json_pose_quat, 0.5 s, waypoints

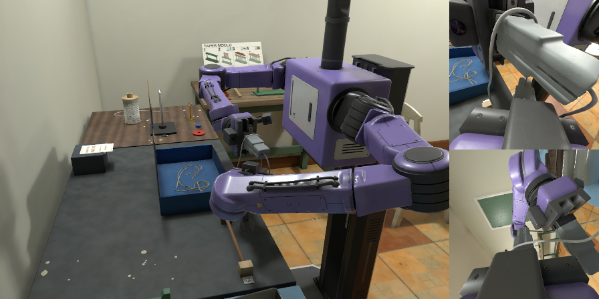R 340 278 289, -20 98 -6, 1 -6 -100, 0. L 320 223 200, -54 -80 -25, -83 56 0, 0. Base. Camera 560 968 626, -18 -89 -42, -98 19 0
{"right": {"position": [0.340, 0.278, 0.289], "rotation": [0.683, -0.723, -0.071, 0.069], "gripper": 0.000}, "left": {"position": [0.320, 0.223, 0.200], "rotation": [0.539, 0.372, -0.699, 0.286], "gripper": 0.000}, "base": [0.000, 0.000, 0.000]}

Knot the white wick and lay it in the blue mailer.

{"left": {"position": [0.345, 0.259, 0.212]}}
